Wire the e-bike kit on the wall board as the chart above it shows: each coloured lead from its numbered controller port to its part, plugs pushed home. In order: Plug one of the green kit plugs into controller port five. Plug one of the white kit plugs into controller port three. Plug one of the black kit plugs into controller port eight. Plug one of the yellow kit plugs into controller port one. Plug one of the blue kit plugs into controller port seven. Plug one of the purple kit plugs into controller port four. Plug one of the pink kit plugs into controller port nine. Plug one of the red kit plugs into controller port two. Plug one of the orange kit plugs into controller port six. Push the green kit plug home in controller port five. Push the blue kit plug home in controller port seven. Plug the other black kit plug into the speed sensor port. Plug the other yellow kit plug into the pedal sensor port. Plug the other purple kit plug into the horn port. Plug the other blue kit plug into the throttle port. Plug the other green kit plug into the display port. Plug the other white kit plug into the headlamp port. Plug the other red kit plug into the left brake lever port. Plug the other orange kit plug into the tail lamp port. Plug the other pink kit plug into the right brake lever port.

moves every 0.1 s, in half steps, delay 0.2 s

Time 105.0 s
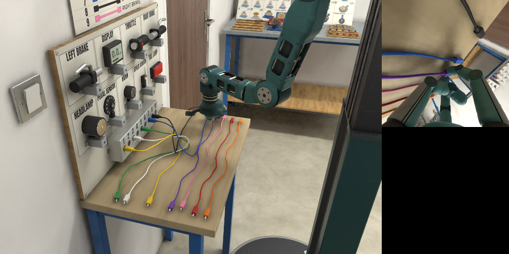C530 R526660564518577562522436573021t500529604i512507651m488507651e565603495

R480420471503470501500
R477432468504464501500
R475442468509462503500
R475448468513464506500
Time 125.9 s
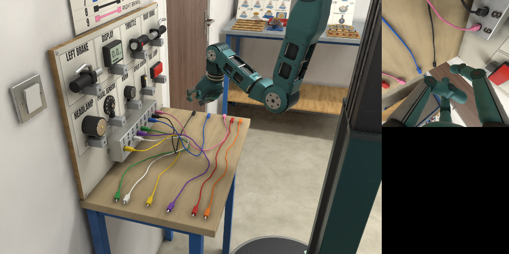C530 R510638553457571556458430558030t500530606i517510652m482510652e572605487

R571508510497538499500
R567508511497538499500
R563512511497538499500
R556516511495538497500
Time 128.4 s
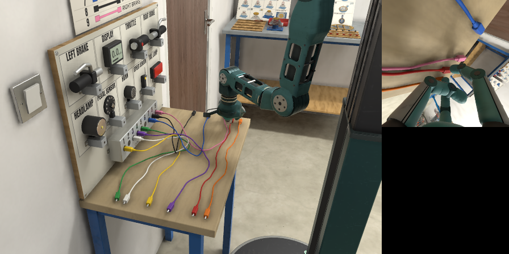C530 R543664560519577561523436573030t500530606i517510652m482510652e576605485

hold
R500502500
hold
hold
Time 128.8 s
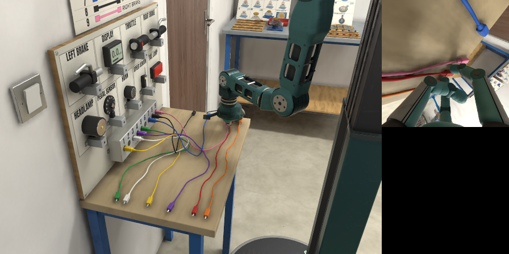C530 R543665560518577561523436573030t500530606i517510652m483510652e576605485

Rm501500500
Ri489494496m511494496
Ri486492493m514492493
Ri486492492m514492492
Ri487492492m513492492
Ri487492492m513492492
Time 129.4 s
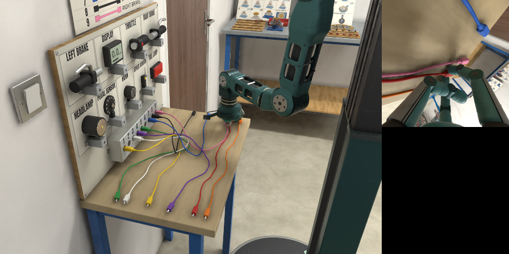C530 R543665560518577561523436573022t500530606i512507651m488507651e576605485

hold
hold
Rt500499498
Rt500499497
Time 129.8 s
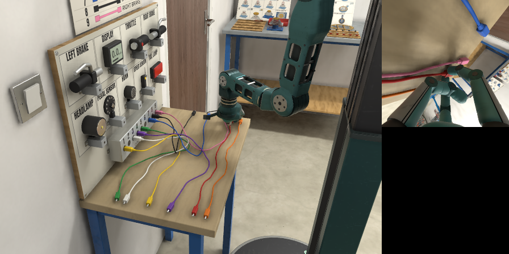C530 R543665560518577561523436573021t500529604i512507650m488507650e576605485

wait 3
R499474496
R495446491500498500500
R485424482500488500500
R476416472502476499500
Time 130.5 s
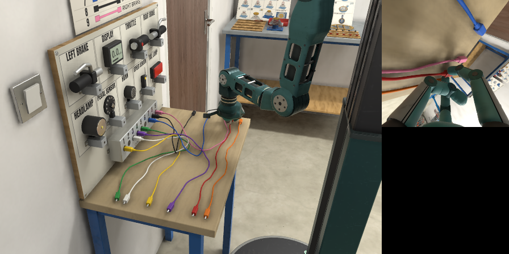C530 R542660559518577561523436574021t500529603i512507650m488507650e576605484

R470422466504468501500
R465432463507464502500
R462442462510462505500
R462446462513464506500
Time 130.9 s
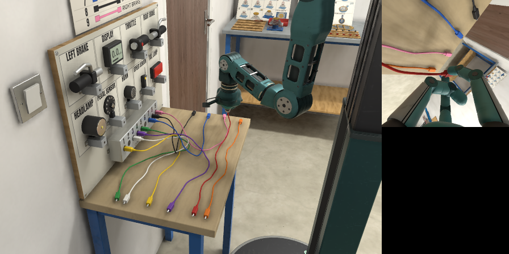C530 R535643552502575567506434574021t500529603i512507650m488507650e579606481

R461452458513464508500
R458458455511462507500
R454464450509460508500
R447470444508460506500
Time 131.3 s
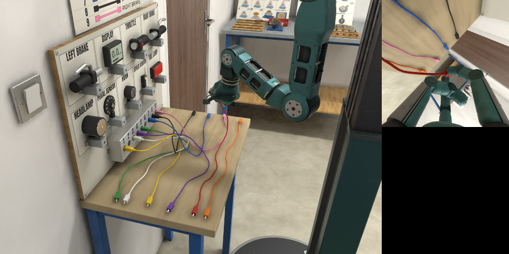C530 R527634544482569570492428569021t500529603i512507650m488507650e583605477

R442476439508460504500
R440482434505460503500
R436490429503460503500
R432494424501460502500
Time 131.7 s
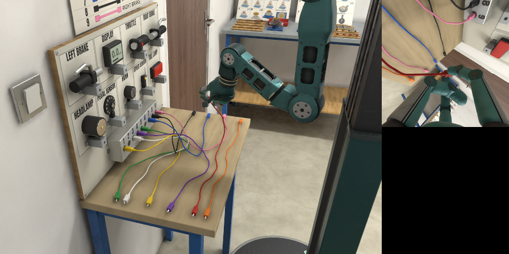C530 R513628530459564564474424559021t500529603i512507650m488507650e586605477

R429498420500460500500
R427502419500460500500
R424506418499460498500
R424510418501460497500
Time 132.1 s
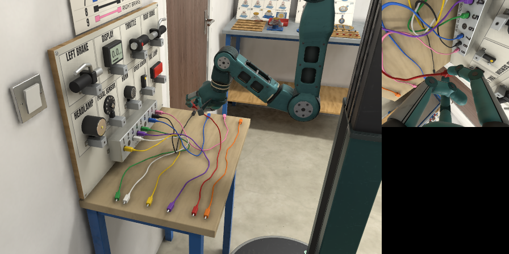C530 R500628515444564553460423550021t500529603i512507650m488507650e583606479

R422512418501460496500
R422516418500460494500
R421520421499460490500
R420528430500462487500
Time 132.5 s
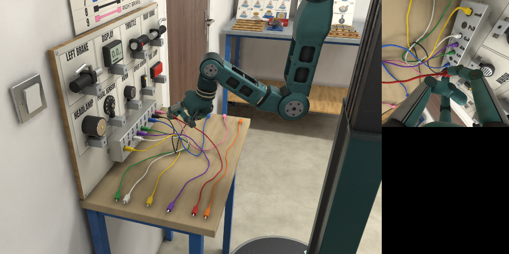C530 R482631496433566534444425535021t500529603i512507650m488507650e573605481

R423546454499468484500
R431562477497476480500
R446566497497488484500
R458556508498494494500
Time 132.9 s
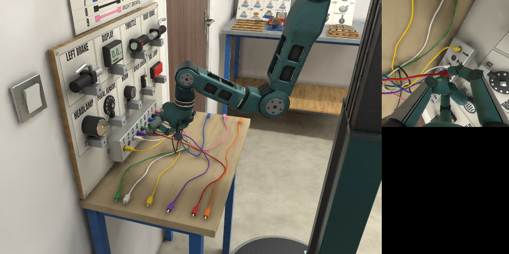C530 R468640487435573521431432523021t500529603i512507650m488507650e557603480

R468538513
R472518511500500500500
R483506506
hold
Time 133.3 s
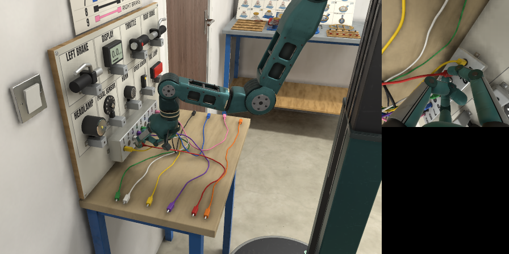C530 R460648489437575519428434522021t500529603i512507650m488507650e550600481

R500500500
hold
hold
R497498503501500502500
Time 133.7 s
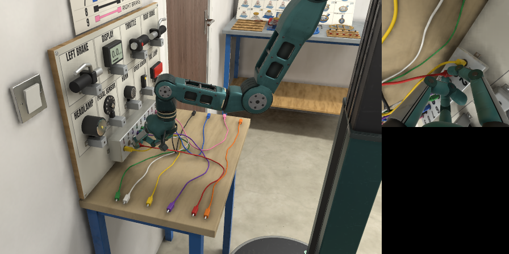C530 R460649489437575519428434522021t500529603i512507650m488507650e549600481

R491498505
R489498506
R489500504
R487500504
R483500506
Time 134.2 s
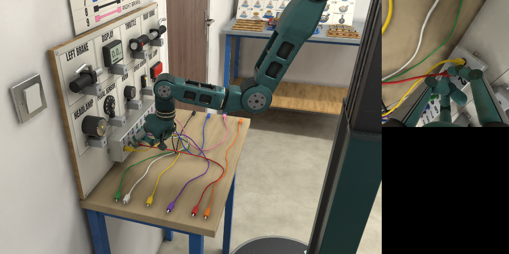C530 R458648490436575519428434522021t500529603i512507650m488507650e548600481

R477500508
R473500509
R467500509t500501503
R465502509t500500502
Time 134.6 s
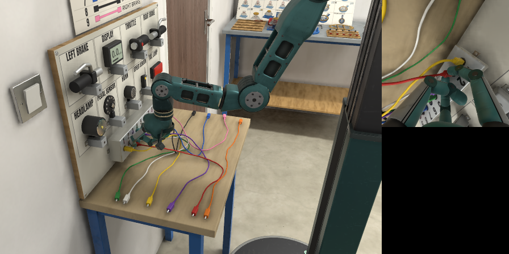C530 R456649491437575519428434522020t500529603i512507650m488507650e545598481

R470502510t500500499
hold
R481498506
R491498503
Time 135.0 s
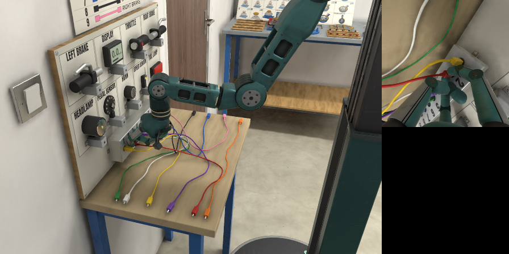C530 R455649491437575519428434522020t500529603i512507649m489507649e543598482

hold
R491498503
hold
hold
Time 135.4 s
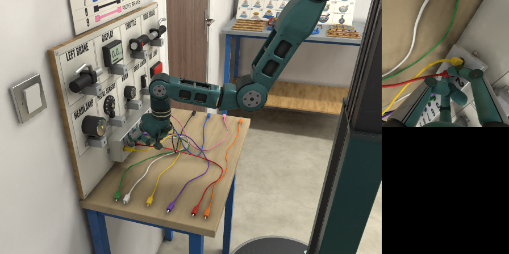C530 R455649491437575519428434522021t500529603i512507650m488507649e545598481

Rt500500503i503502499m496502499
Ri506504499m494504499
Rt500500499
Ri506504499m493504499
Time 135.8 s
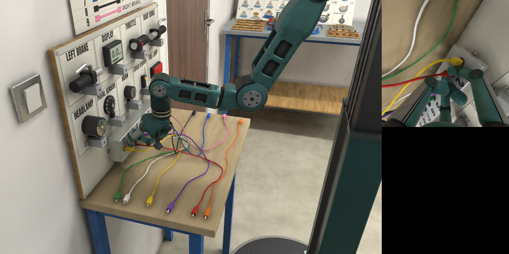C530 R455649491437575519428434522023t500529605i513508649m487507649e544598482

R500500500i504502502m497502502
R502500499i501500502m499501503
Rt500500501m505497502
Ri496498502m506496501
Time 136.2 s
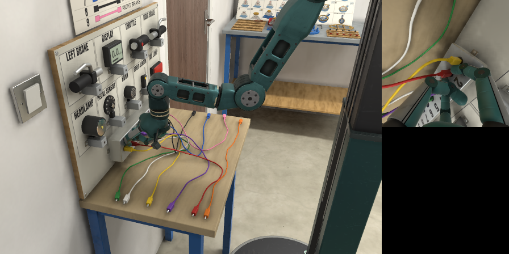C530 R454648491436575520429433522032t500529603i519511649m482511648e544598482

Rt500500502i494497501m506496501
Rt500500502i494497501m500500501
Rt500500502i498499500m497502500
Rt500500502i502501499m493504499
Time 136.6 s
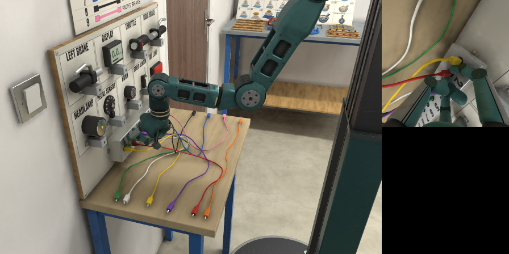C530 R454649491436575519429433522025t500529604i516509651m487508651e544598482

R502496499i506503498m493504499
R513482496m495503500
R521474493i502501500
R515482495i499500502m501499502
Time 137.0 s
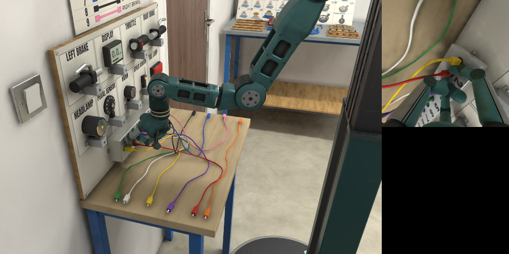C530 R454648491436575520429433522031t500529607i517510650m481511650e545598481

Rm503498502
hold
R500500500i499499501
R508490493500494500500
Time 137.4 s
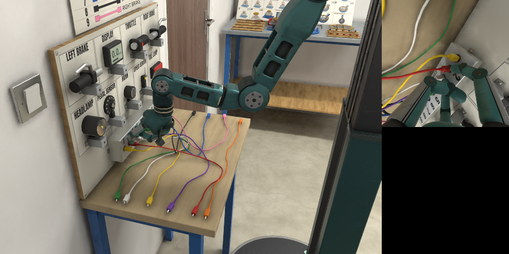C530 R457645490436575519429433522031t500529607i518510652m482511652e546599481

R520478483500486500500
R535470467500476500500
R548472454501466502500
R558480445501462504500
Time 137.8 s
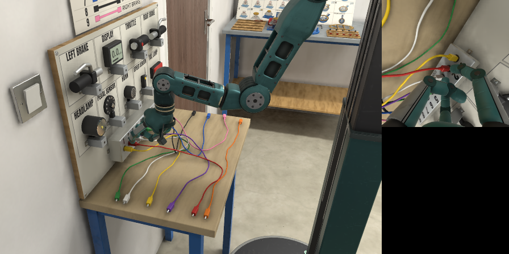C530 R460641487435575514427433515029t500529607i517510653m483510652e550600481

R561488442501462504500
R563494441499462504500
R564498439499462504500
R568500437499462504500
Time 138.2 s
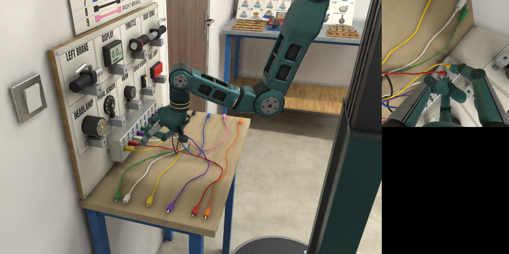C530 R471638476432573498427432497029t500529607i517510653m483510652e562604479

R569498435501460504500
R568500437501460502500
R566502438500460500500
R563506441500462500500
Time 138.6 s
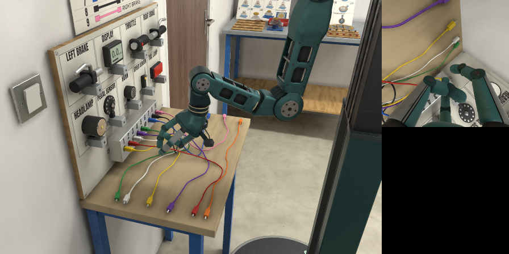C530 R485638462433571480433430477029t500529607i517510653m483510652e575605479

R561506442501462497500
R557510443501462497500
R554512446501460497500
R549518452503460495500
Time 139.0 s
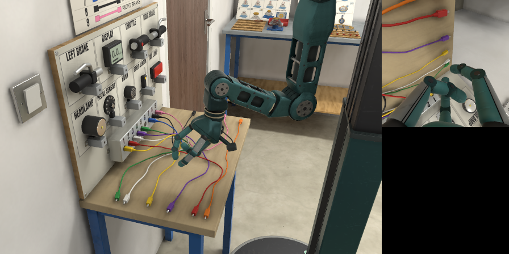C530 R498638449441572463441431459029t500529607i517510653m483510652e582606481

R542520456504462492500
R535526461504462492500
R528530465503462495500
R523536469503462495500
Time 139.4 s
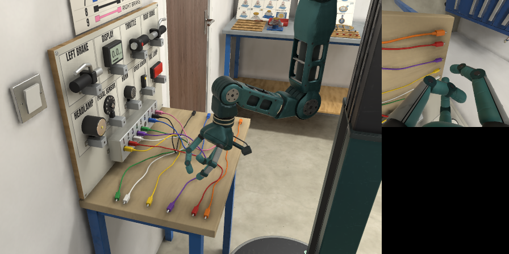C530 R509643438458575449454434441029t500529607i517510653m483510652e583606482

R517542475501462497500
R510542480499464498500
R504536488500472500500
R500528494500480500500
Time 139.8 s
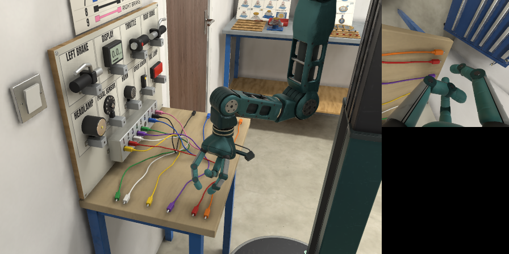C530 R513650433472576442468435431029t500529607i517510653m483510652e582606481

R499522496500486500500
R499514498500490500500
hold
hold
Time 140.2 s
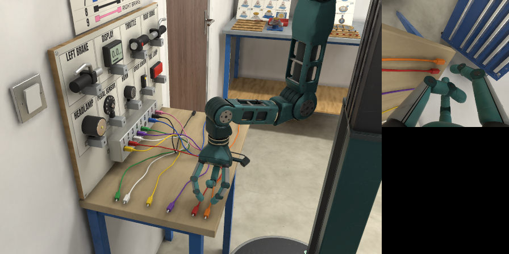C530 R513656431481576438477435427029t500529607i517510653m483510652e580606481

hold
R500512500502500499500
R500524500502498499500
R500532500
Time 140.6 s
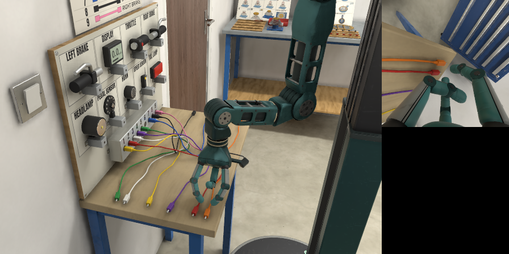C530 R513657431482577438478436427029t500529607i517510653m483510652e580606481

R498534501
R500528500
R500520500
R501512502
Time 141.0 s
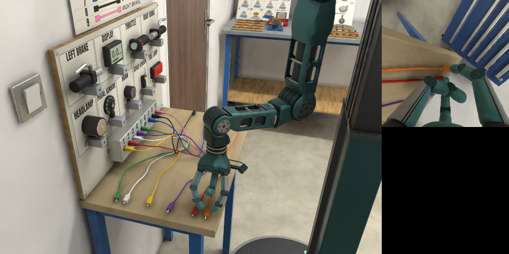C530 R513664431483577438479436426029t500529607i517510653m483510652e580606480

R501508502
hold
hold
Rm500500501
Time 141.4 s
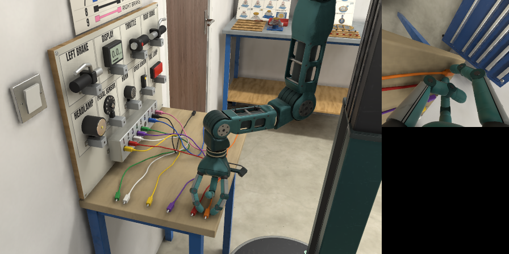C530 R513665431483577438479436426029t500529607i517510653m483510652e580606480

hold
Ri493496500
Ri486492493m507496500
Ri486492493m514492493
Ri486492492m514492493
Ri487492492m514492493
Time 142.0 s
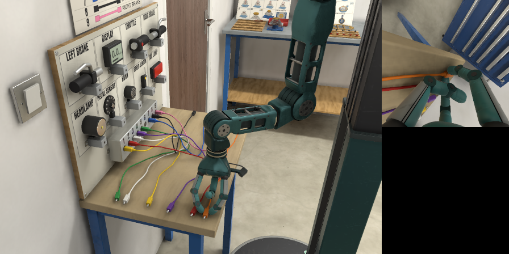C530 R513665431483577438479436426022t500529607i510506650m485509654e580606480

Ri487492491
hold
Rm514492493
Rt500500497i488493492
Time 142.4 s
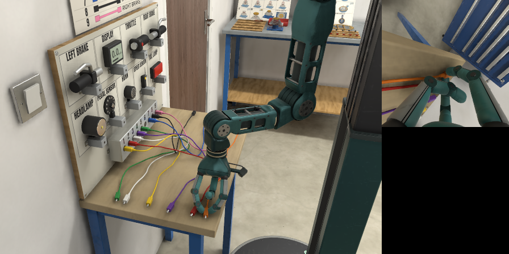C530 R513665431483577438479436426021t500529607i509505650m485509653e580606480

hold
hold
hold
hold
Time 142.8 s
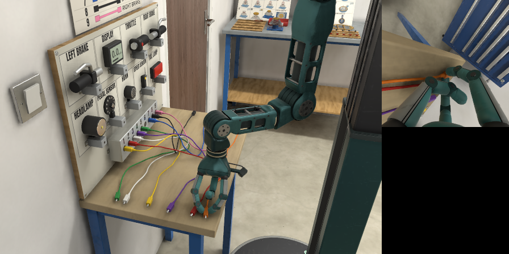C530 R513665431483577438479436426021t500529604i509505650m485509653e580606480

R501474502
R500448506500502500500
R496426518500512500500
R491418530500524500500
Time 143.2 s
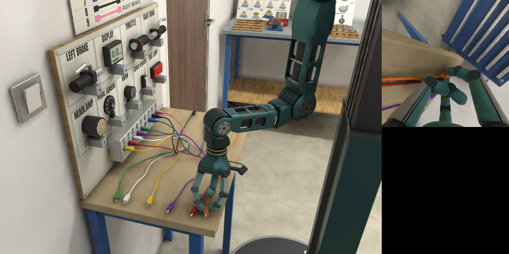C530 R513660432482577439479436426021t500529604i509505650m485509653e580606481

R487424536499532503500
R485436539497536505500
R484446539494538508500
R484450539491536511500
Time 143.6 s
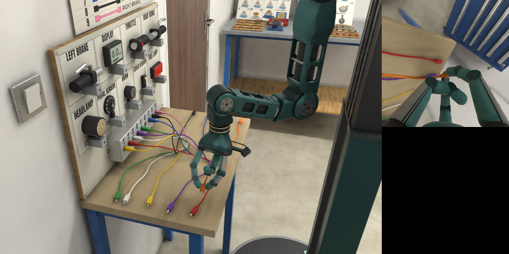C530 R511645439469576443465435432021t500529604i509505650m485509653e583606482

R484454541491536511500
R481456544494536513500
R479462551495538510500
R477466556492538509500
